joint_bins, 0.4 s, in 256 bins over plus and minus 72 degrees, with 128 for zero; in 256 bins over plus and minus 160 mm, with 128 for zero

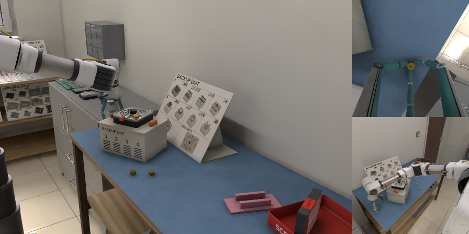R joints 71 6 -91 81 70 -84 -7, 564 114 834, 0 0 -100, 10 100 0, 17, tips 0 -13 199, 14 8 199, -13 8 199. Torso joints 415. Base. Camera -37 -1368 1463, 51 79 -35, 84 -54 1

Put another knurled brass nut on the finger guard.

129 128 128 129 128 127 128 2 128 130 127 123 125 126 132 127 126 128 128 128 128
